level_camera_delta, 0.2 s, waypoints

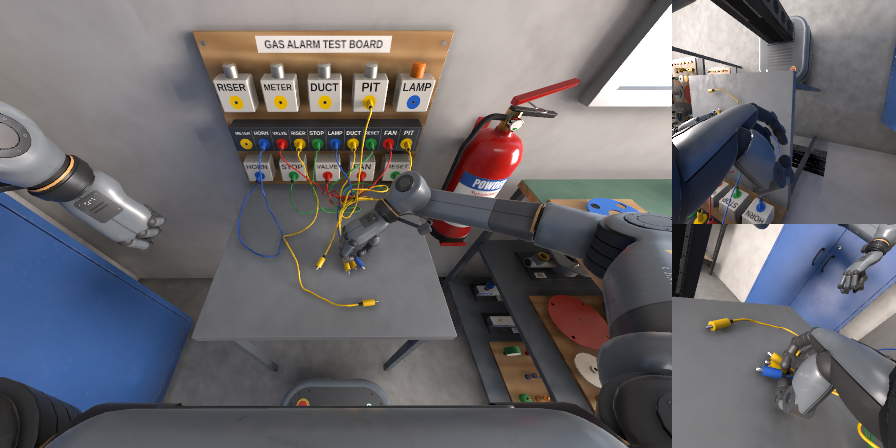R 48 511 318, -19 97 -12, -90 -22 -37, 6, tips 17 31 108, 25 62 109, 6 44 75, -13 40 67. L -372 326 280, -31 73 62, -63 -64 44, 6, tips 18 -30 108, 25 -62 109, 6 -44 75, -13 -40 67. Base. Head 0 50. Camera 1281, 0 76 65, 100 0 0

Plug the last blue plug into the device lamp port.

R500500500t500499499i500500500m500500500r500500500 L500500500500500500501t500501500i500500500m500500499r500500499 B500500500
